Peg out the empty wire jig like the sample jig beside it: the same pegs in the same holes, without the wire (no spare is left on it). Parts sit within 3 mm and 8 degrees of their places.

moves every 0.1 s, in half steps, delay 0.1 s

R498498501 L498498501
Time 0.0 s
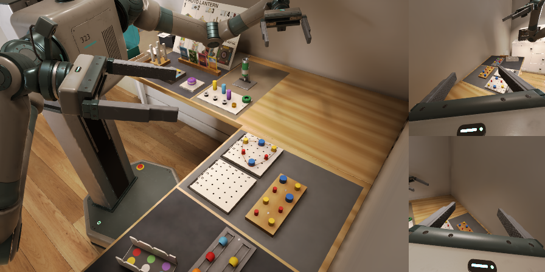C542 R486569355597525508510496401128e387624319 L568606478495519402400504506128e504634575

R498494501 L498494501
R498482501e503486501 L498482501e503484496
R496464502e503468501 L498464501e503466496
R496446502e503450501 L496446502e503450496
R496434502e505440497 L496434502e505442497
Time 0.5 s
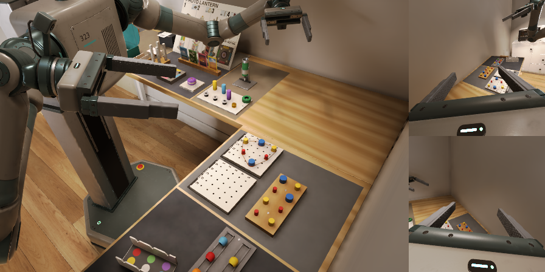C542 R486567355597525508510496401128e387621318 L568603478495519402400504506128e504632575

R498440501e504442498 L496438502e505444497
R498444501e504448500 L497444499e504448495
R498448501e503452501 L497450499e503450496
R496448500e503452501 L497448499e503450496
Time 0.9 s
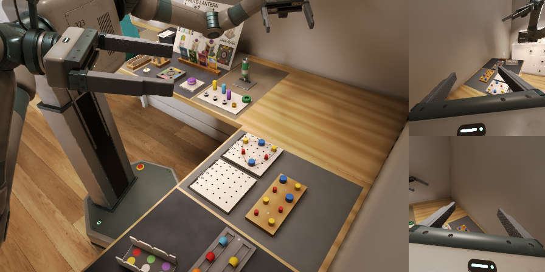C542 R486556355597525508510496401128e388610318 L568592478495519402400504506128e505622575

R496450500e501454502 L498450501e501452497
R496452502e501456502 L498452501e501452497
R498460501e498464505 L498460501e498456496
R498476501e497480506 L498476501e498470496
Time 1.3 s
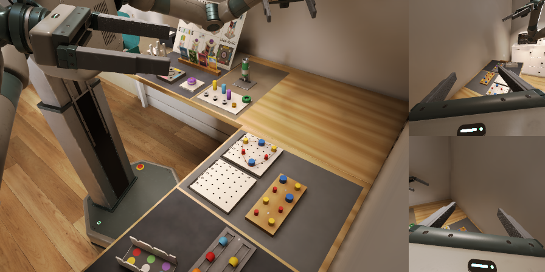C542 R486547355597525508510496401128e388602318 L568583478495519402400504506128e505613575

hold
hold
hold
hold
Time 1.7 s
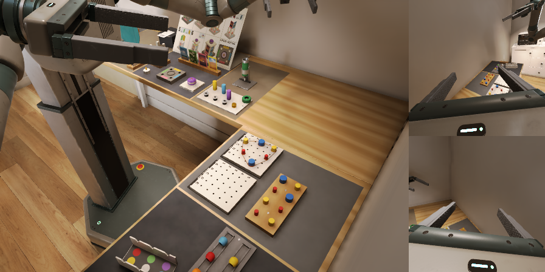C542 R486545355597525508510496401128e387599319 L568581478495519402400504506128e504609575

L496496502
R496498502500500500460
R501514502500500504460
R508536503500502509460
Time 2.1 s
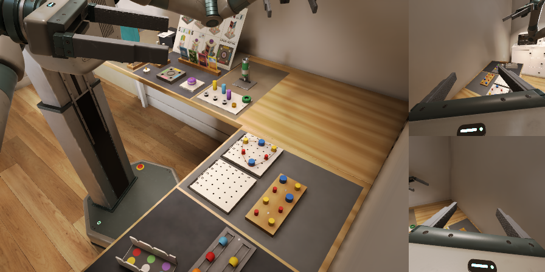C542 R486545355597525508510496401104e387599319 L568581478495519402400504506128e504609575

R520568503502504517460
R527596504501504524460
R531618504501504529460
R532628506500504531460
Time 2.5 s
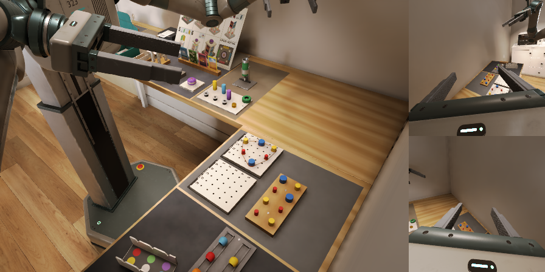C542 R490558356593535507508498400073e387601320 L568581478495519402400504506128e504609575

R534632505500506531478
R534632505501506533500
R534632505501508533500
R532632506501508533500
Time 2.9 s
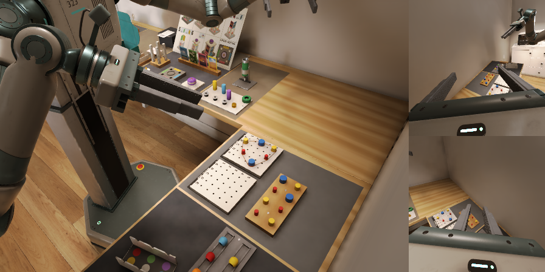C542 R497581356585553504505500400036e389607323 L568581478495519402400504506128e504609575

R532632506500508531500
R531630504500508531500
R531630504500508531500
R531628504501508533500
